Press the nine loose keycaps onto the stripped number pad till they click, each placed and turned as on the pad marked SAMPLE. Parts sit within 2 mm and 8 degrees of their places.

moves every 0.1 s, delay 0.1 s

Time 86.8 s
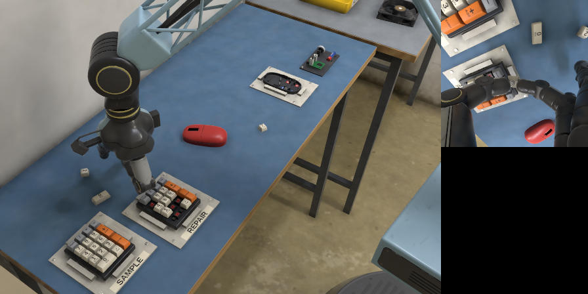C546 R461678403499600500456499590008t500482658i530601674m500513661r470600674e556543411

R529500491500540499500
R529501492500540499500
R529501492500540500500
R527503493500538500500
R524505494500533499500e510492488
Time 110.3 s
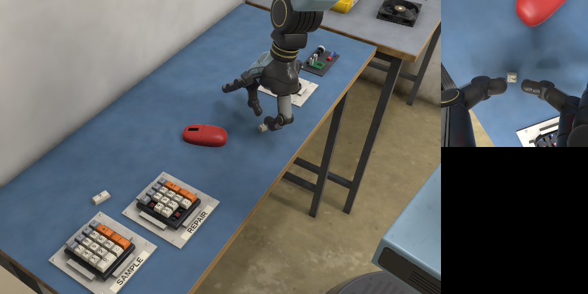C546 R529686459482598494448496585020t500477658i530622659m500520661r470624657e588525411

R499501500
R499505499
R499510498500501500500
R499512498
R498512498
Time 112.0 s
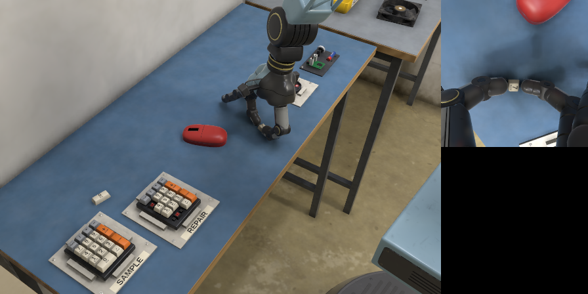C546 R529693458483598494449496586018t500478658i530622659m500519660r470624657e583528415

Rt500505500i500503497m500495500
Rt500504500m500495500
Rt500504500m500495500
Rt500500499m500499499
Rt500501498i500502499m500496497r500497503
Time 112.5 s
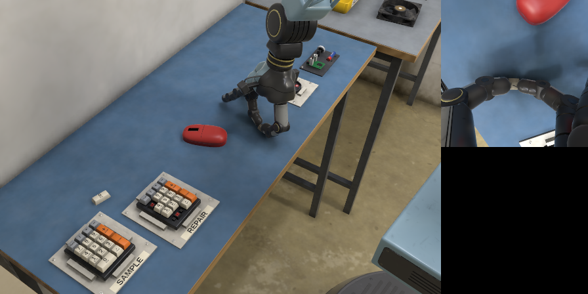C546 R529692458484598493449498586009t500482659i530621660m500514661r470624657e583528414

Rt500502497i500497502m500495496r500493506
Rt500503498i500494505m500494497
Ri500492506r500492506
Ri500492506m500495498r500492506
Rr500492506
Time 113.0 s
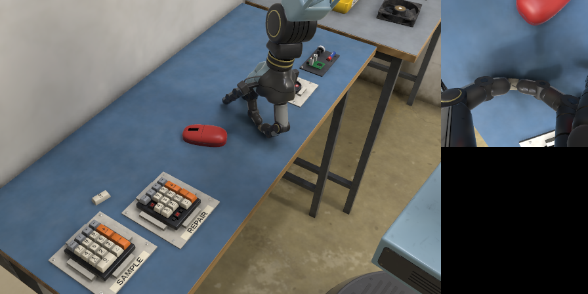C546 R529692458484598493449498586009t500481658i530615665m500514660r470617663e583528414

R500500500i500493504r500492506
R500498499i500494504r500492505
R498494498i500494504r500494504
R493485492499498499500i500494504r500494504
R486476486499497499500i500496502r500494504
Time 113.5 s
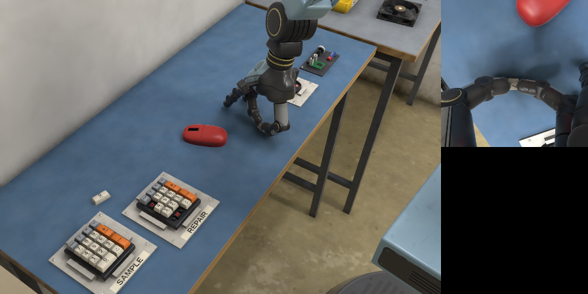C546 R528690457484598493449498586009t500481658i530606671m500514660r470609669e584527413

R477468476500495500500
R470466468500493500500
R464472462500492500500i500498501r500499500e503494474
R460480459499491500500
R457490455499491500500i500497501r500499500
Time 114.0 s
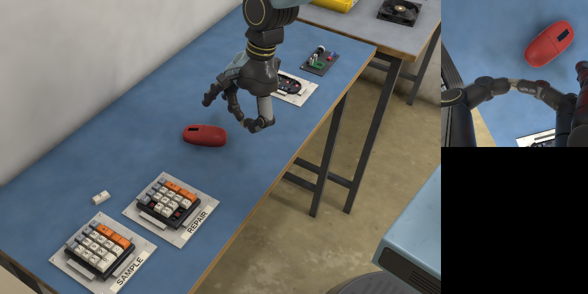C546 R514676443485599491440498580009t500481658i530602673m500514660r470604672e588523402

R455496454499490500500r500497501
R454500452500490500500e480507493
R454501452500490500500r500497502e480508495
R456501453500490501500e480509500
R456501453499490501500e478511501
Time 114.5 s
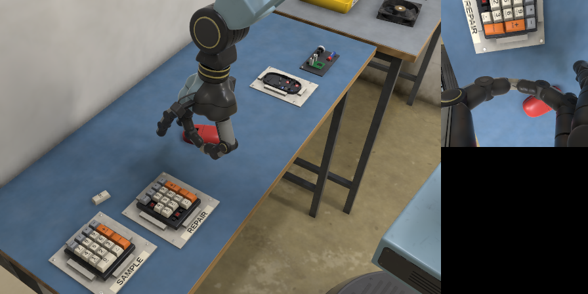C546 R492674419488599489428499569009t500481658i530599674m500514660r470601673e580526396

R456504454499491501500e476513505
R457508455499491501500e472516503
R463512462500492501500e472516503
R470513469500494501500e475515503
R482511480499496501500e484511504
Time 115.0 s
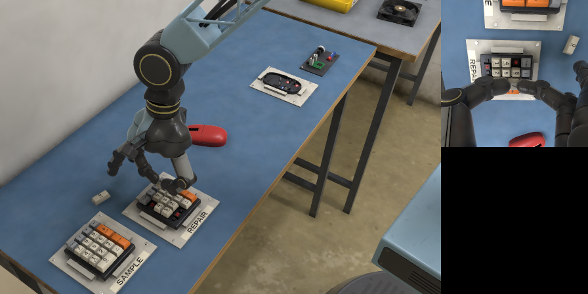C546 R471678397490599487418499557009t500481658i530599674m500514660r470600674e567533397

R491507490e491507503
R497503498
hold
hold
hold
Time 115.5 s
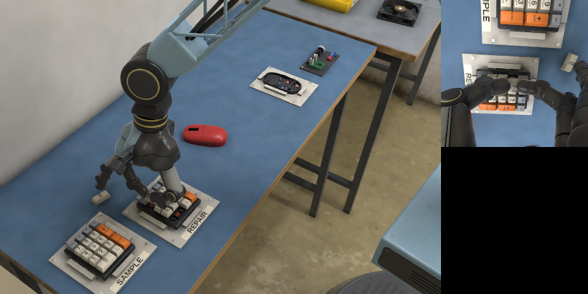C546 R467681393489598486416499555009t500481658i530599674m500514660r470600674e562536398

hold
R500503500
R501506500
R501508500
R500507501
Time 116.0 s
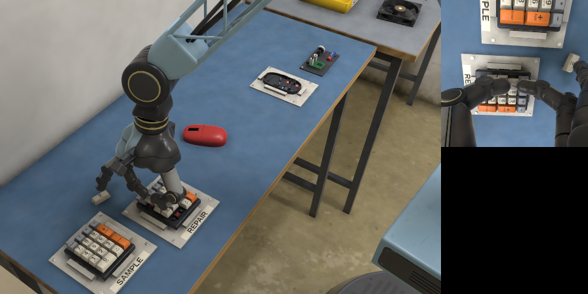C546 R467682393489598486416499555009t500481658i530599674m500514660r470600674e561536398

R500505501
R500504500
hold
hold
hold
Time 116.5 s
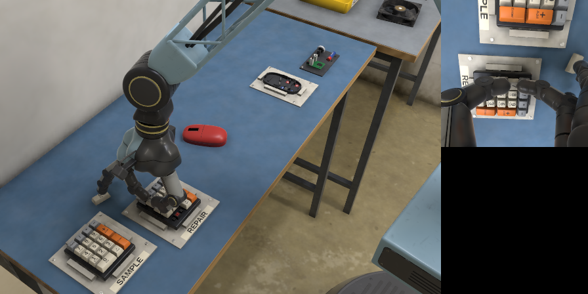C546 R467684393489598486416499555009t500481658i530599674m500514660r470600674e560537398

Rt500503499m500496498
Rt500501500m500499500
Rt500499500m500501500
hold
Rt500498500m500502500
Rt500496500i500509495m500505500r500509495
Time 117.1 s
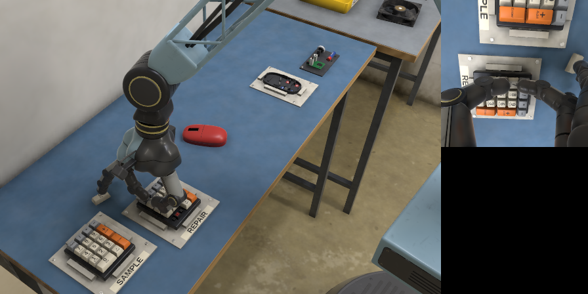C546 R467684393489598486416499555010t500481658i530599674m500514660r470600674e560537398

Rt500498500i500515491r500516490
Ri500516490r500519487
Ri500514491
Ri500511492r500510492
Ri500508493r500506495
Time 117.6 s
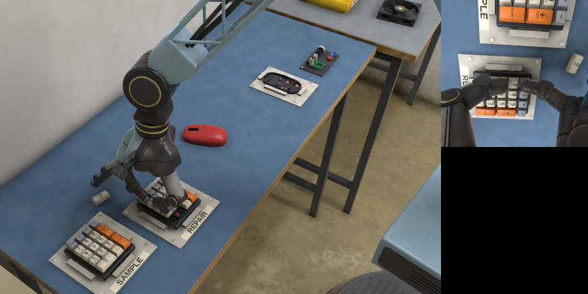C546 R467684393489598486416499555017t500479658i530618662m500519660r470619662e560537398

Ri500504496r500504496
Ri500505496r500502498
Ri500505496
hold
hold
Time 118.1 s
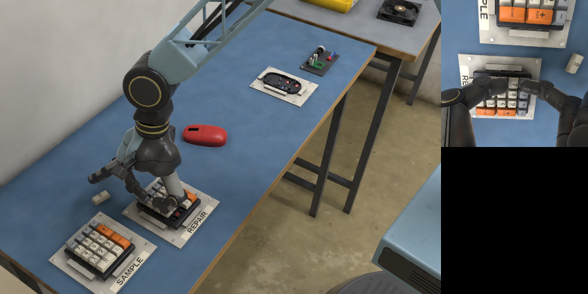C546 R467684393489598486416499555017t500478658i530624658m500519660r470624657e560537398

R500497500
R500494501
R499493501499500502500
R497496503496500505500
R493499505492500511500i500502498e509498520
R491500508490499515500e510499528
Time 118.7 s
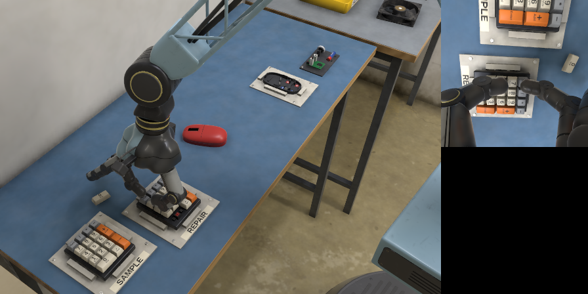C546 R467682393486598484416497555017t500479658i530623658m500519660r470624657e562536400

R492501507491499513500e509501530
R494503506493500509500e505504528
R497507502496500505500
R501509499
R503509497
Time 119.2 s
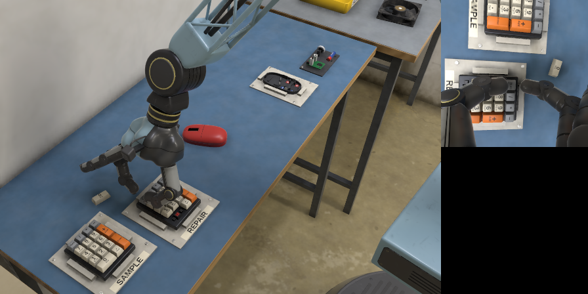C546 R463684396470591472417489555017t500479658i530623659m500519660r470624657e565537411

R502510497
hold
Rt500496504
Rt500495505
R500506500t500494506
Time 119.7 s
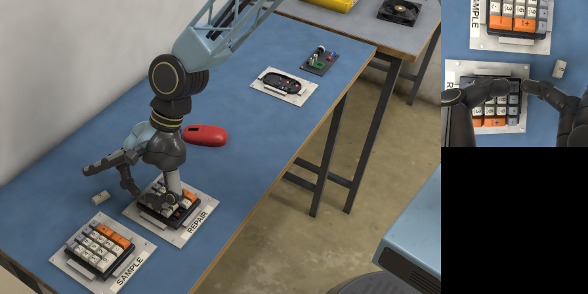C546 R463685395470591472417489555013t500482655i530623659m500519660r470624657e564538412

Rt500493507
Rt500492507
Re499504511
Rt500491508e500505517
Rt500490508e500506518
Rt500490508e500506517
Rt500489508e500506517
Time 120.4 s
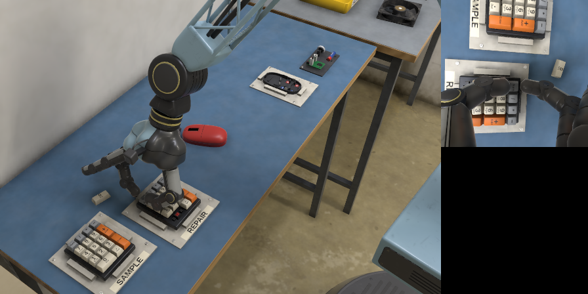C546 R463685395470591472417489555014t500481656i530623659m500519660r470624657e565538416

R501506499t500487508m500502500
R501500499t500487508e503501508
R501495498t500486508
R500494499t500487507
R496496500501502499500t500491504
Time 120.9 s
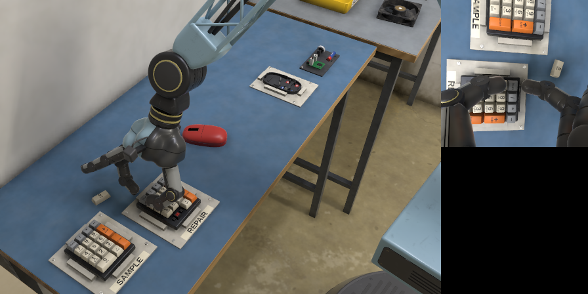C546 R463683395470591472417489555024t500473662i530623659m500521660r470624657e567539420

R487497503504505495500t500496501e489500480
R478497505507508491500t500500499e480504471
R468499508510510488500t500505497e470512470
R463502511512512486500t500508495e461521473
R461507512513513485500t500508496e455530475
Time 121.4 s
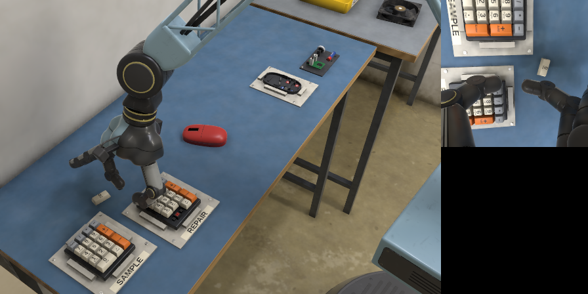C546 R454682398479596483423494563028t500470662i530623659m500521660r470624657e560540411

R462511512512513484500t500506497
R470511509509510487500
R480509506506506492500t500502499e473525489
R491504504504503496500e487513497
Re495505500
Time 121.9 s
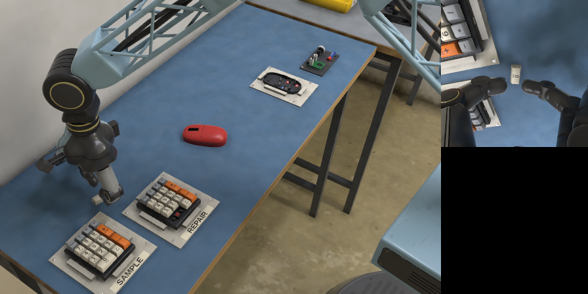C546 R440686403499600499434500575021t500477658i530623659m500521660r470624657e540556402

hold
hold
hold
R500505500
R500511500
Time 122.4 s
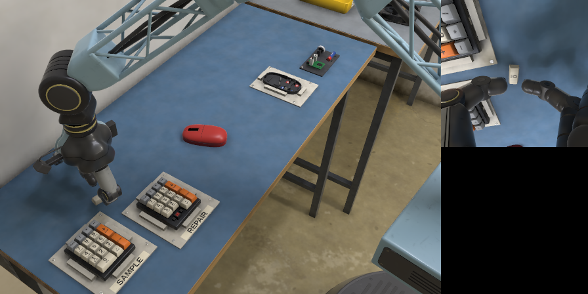C546 R440686403500600501434499575020t500477658i530623659m500521660r470624657e539557402

R500514500
R500512501
R500509500
R500509500
R500508500
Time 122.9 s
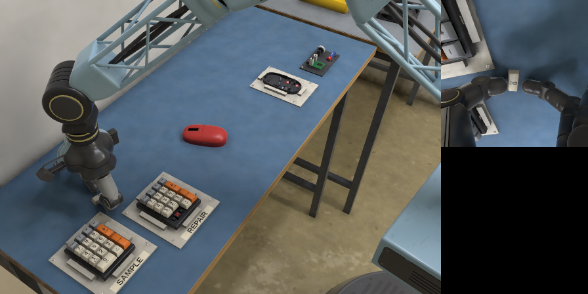C546 R440692403500600501434499575020t500477658i530623659m500521660r470624657e537559402

R501506501
hold
hold
R500498501t500502500i500502498m500497500
R500494501t500504500m500495500
R500494500
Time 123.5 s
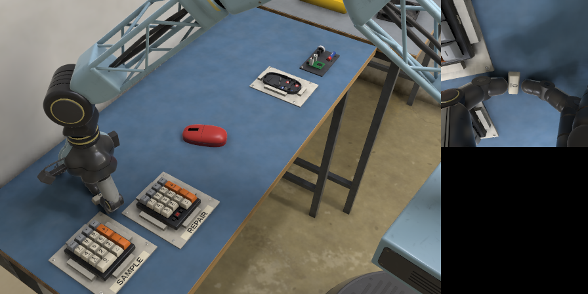C546 R440693403500600501434499575018t500478658i530623659m500520660r470624657e537560402

Rt500504500m500495500
Rt500504500m500495500
Rm500495500
Rt500504500m500495500
Rt500500499i500502498m500498499
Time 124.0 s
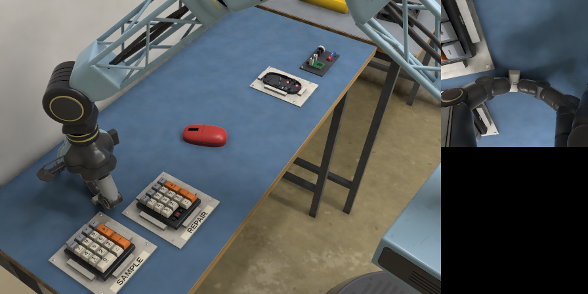C546 R440692403500600501434499575008t500482658i530622659m500514661r470624657e537559402

Rt500502498i500499501m500495497r500494505
Ri500495504r500493506
Rt500504498i500493505m500494497r500493506
Ri500493506r500492506
Ri500492506r500492506
R500498500i500492505r500492506
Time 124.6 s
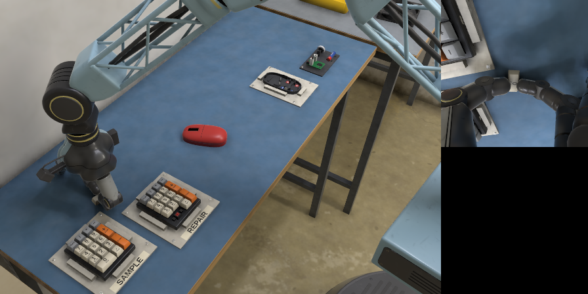C546 R440692403500600501434499575008t500482658i530615665m500513660r470617664e537559402

R501497500i500495504r500492505
R505491499499499500500i500496502r500493504
R513485496499497500500i500496502
R523477493500495500500i500501499r500495503
R534473488500494500500r500495503
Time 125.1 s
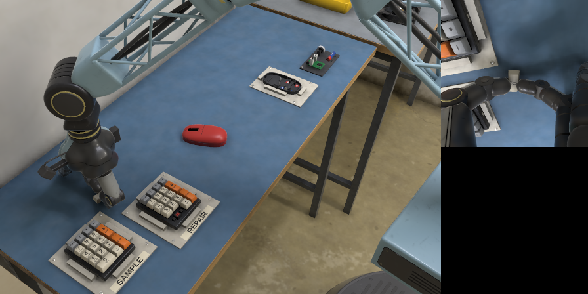C546 R442689403499600500433500574008t500482658i530605672m500513660r470605671e540557403

R542475485500492500500
R548480484500491499500
R551488482500491499500
R552496482500491499500
R550502484500491499500
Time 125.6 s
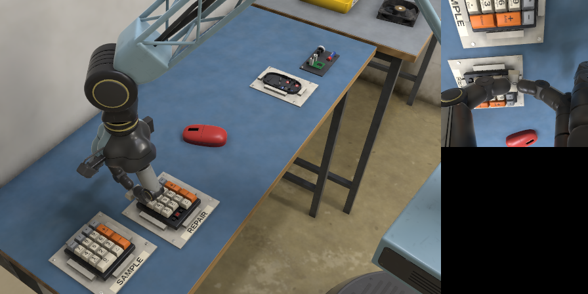C546 R462678395499600500423499564008t500482658i530606671m500513660r470601674e556540400

R543505486500492499500
R531506489500494499500
R517505494
R507504498
hold
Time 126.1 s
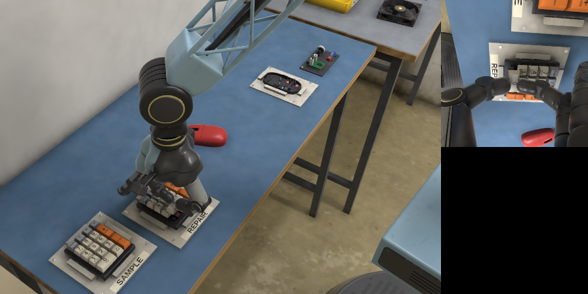C546 R481680389499600501416499555008t500482658i530607671m500513660r470601674e567533397

R501500500
hold
hold
R500504500500499500500
R500508500
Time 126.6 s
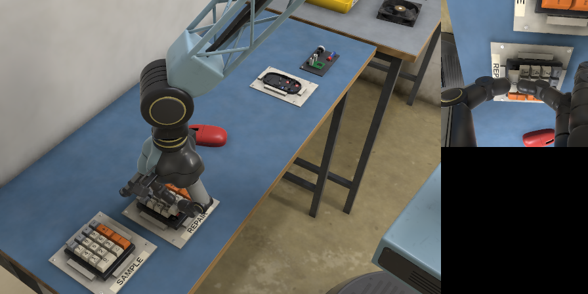C546 R481681389500600500416499555008t500482658i530607671m500513660r470601674e567533397

R500510500
R500508500
R500506501
R500505501
hold
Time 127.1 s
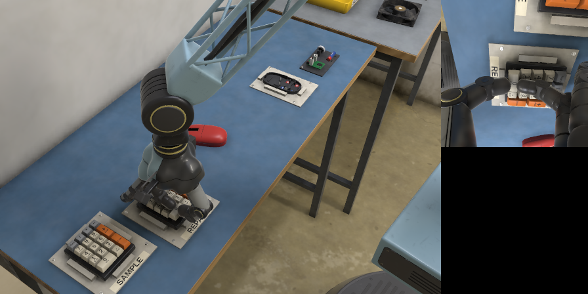C546 R481685389500600500416499554008t500482658i530607671m500513660r470601674e564534397

R500501500
hold
hold
Rt500502499i500502499m500497499
Rt500500499i500501500m500500501
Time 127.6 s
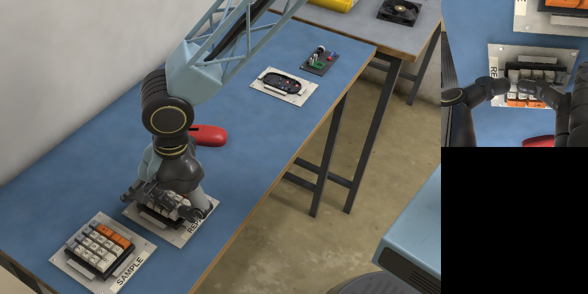C546 R481685389499600501416499554008t500482659i530607671m500513660r470601674e564535397

Rt500499500m500501500
hold
Rt500498500m500502500
Rm500503501
Rt500496500m500506501
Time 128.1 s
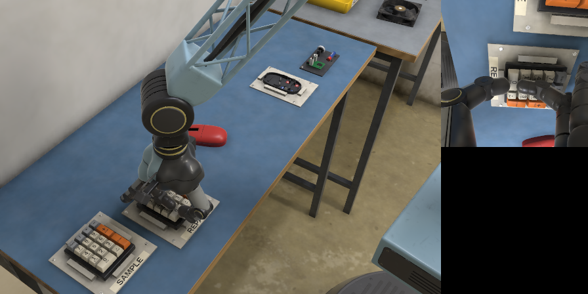C546 R481685389499600501416499554009t500481658i530606672m500513659r470601674e564535397

Rt500497500m500507501
Rt500498500
Rm500505501
hold
Rm500503502
hold
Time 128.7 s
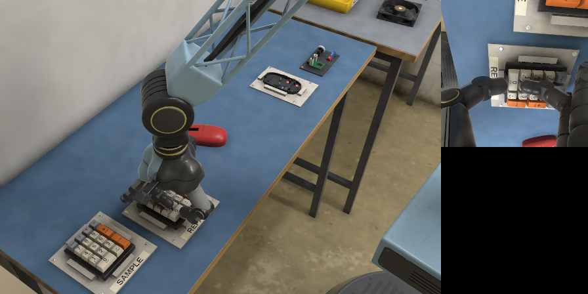C546 R481685389499600501416499554018t500477658i530606672m500519659r470601674e564535397

hold
R500496500m500502502
R500492500499500500500
R498492501497500502500i500504497m500501501r500504498
R496496502495500506500t500501500i500508494m500499500r500514491
R492499502491499512500i500514489m500498499r500516490e513495516
R489499503488499516500r500515489e515495521
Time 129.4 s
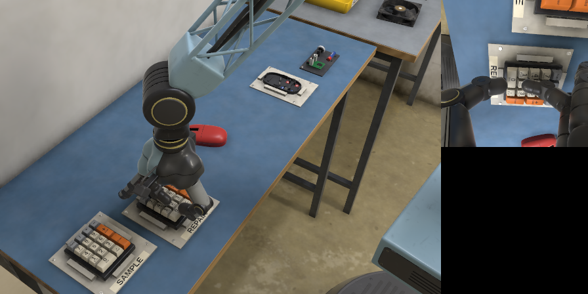C546 R480683389496600497416498554020t500477658i530607671m500521661r470604672e566533399

R490501505489499515500i500512491r500512491e512498524
R493503504492499511500i500507495r500508493e507501523
R497507501i500505496r500506495
R501509499498500502500i500505495
R502510497i500506494r500505496
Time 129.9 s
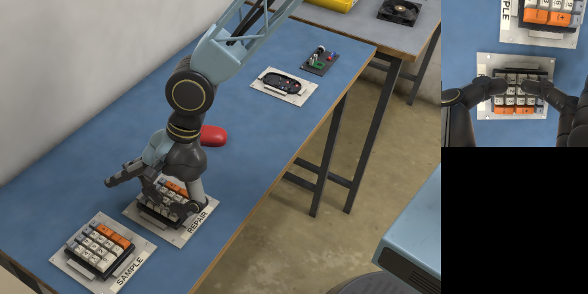C546 R476684390477596483416489553017t500478658i530618663m500519660r470621660e571533408

R501510497t500499501
R501509498r500503497
R500508499t500496505
hold
Rt500494506
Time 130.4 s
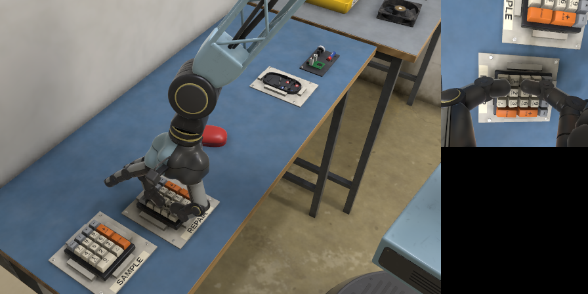C546 R477685389477596482416490553013t500482654i530624657m500519660r470625657e570533409

Rt500494507
Rt500493508
R500504499t500488508m500505501
R500497500t500482508m500509501
R501494499t500475508m500511500
R501493499t500472505m500511499
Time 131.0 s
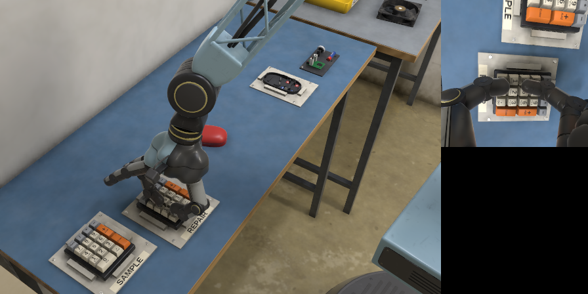C546 R477684389477596482416490553021t500478657i530624657m500522660r470625657e571533409

R502491501499500503500t500473505m500511504
R503486505498500506500t500482507m500512509
R505483509497500508500t500496509m500511513
R505486509496500508500t500501511m500508512
R504491509495499508500t500501508m500511510e519497523
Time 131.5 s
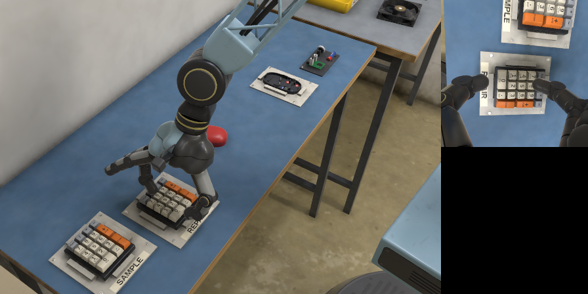C546 R478678391471594480417485554070t500447668i530624657m500540669r470625657e578530411

R504492509495499509500t500497504m500511505e519499524
R505491510495499509500t500496501m500510502e519500526
R505490511495499508500t500497500e520502529
R505489514494499505500t500497500e521503531
R506486517492500503500e522504530
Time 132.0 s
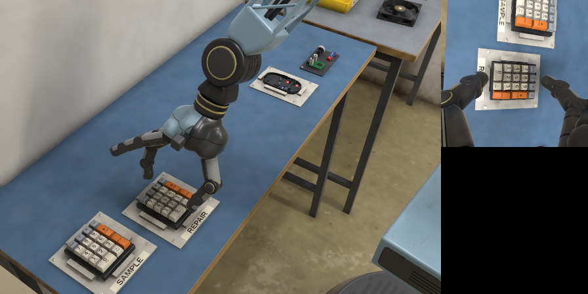C546 R480673395458587473419477554087t500444676i530624657m500554678r470625657e587528422

R507484519490500502500e522504527
R508481522487500500500e520505526
R507480524484500497500
R505483520485500496500
R504490512489499496500
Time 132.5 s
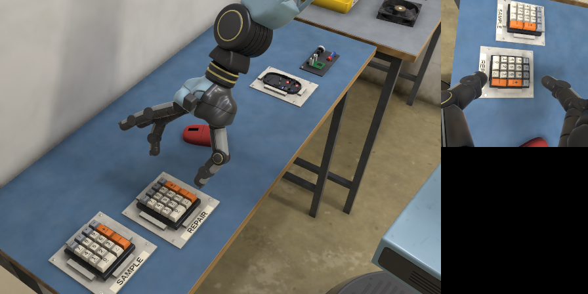C546 R483664405457580458419486557089t500443676i530624657m500555678r470625657e598530435

R502496504494499498500
R500499502
hold
hold
hold
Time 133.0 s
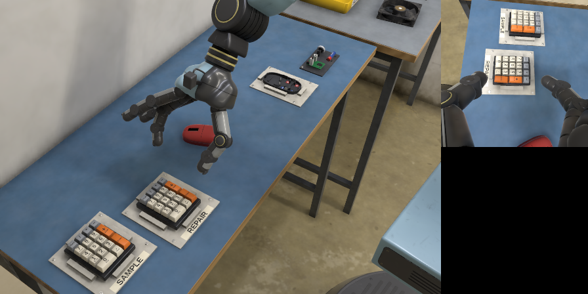C546 R484662408459576450418495558089t500443676i530624657m500555678r470625657e599532439

hold
hold
hold
hold
hold
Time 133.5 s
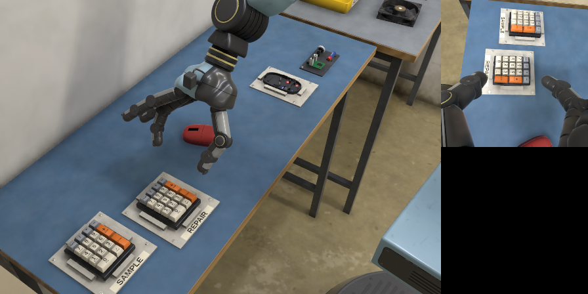C546 R484662408459576450418495558089t500443676i530624657m500555678r470625657e599532439

hold
hold
hold
hold
hold
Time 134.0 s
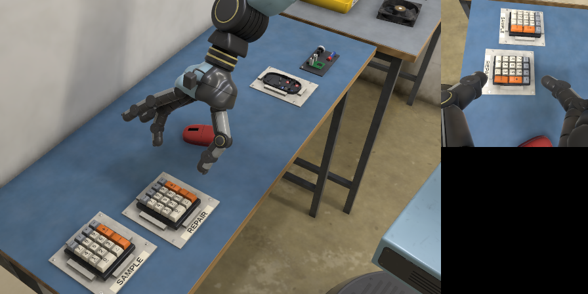C546 R484662408459576450418495558089t500443676i530624657m500555678r470625657e599532440

done
